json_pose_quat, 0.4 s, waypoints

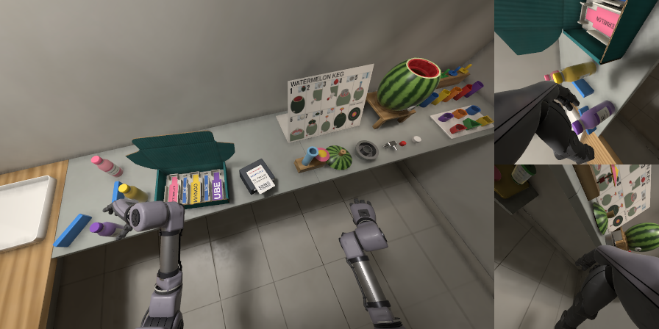R 352 -491 740, -5 -49 -87, 100 -3 -4, 96, tips 15 -12 123, 26 105 124, 5 106 125, -16 106 122, -40 102 103. L 305 432 914, -49 70 -53, -87 -40 27, 76, tips 15 -1 124, 25 -92 125, 5 -92 125, -15 -93 121, -37 -89 109. Base. Camera 222 0 1543, 44 0 -90, -1 -100 0
{"right": {"position": [0.352, -0.491, 0.740], "rotation": [0.160, 0.689, 0.679, -0.194], "gripper": 0.096, "thumb": [0.015, -0.012, 0.123], "index": [0.026, 0.105, 0.124], "middle": [0.005, 0.106, 0.125], "ring": [-0.016, 0.106, 0.122], "little": [-0.040, 0.102, 0.103]}, "left": {"position": [0.305, 0.432, 0.914], "rotation": [0.152, -0.700, 0.524, 0.461], "gripper": 0.076, "thumb": [0.015, -0.001, 0.124], "index": [0.025, -0.092, 0.125], "middle": [0.005, -0.092, 0.125], "ring": [-0.015, -0.093, 0.121], "little": [-0.037, -0.089, 0.109]}, "base": [0.000, 0.000, 0.000]}

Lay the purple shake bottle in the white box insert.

{"left": {"position": [0.320, 0.455, 0.880], "rotation": [0.281, -0.684, 0.436, 0.513], "gripper": 0.075, "thumb": [0.014, -0.001, 0.124], "index": [0.025, -0.093, 0.125], "ring": [-0.015, -0.092, 0.121], "little": [-0.037, -0.092, 0.108]}}
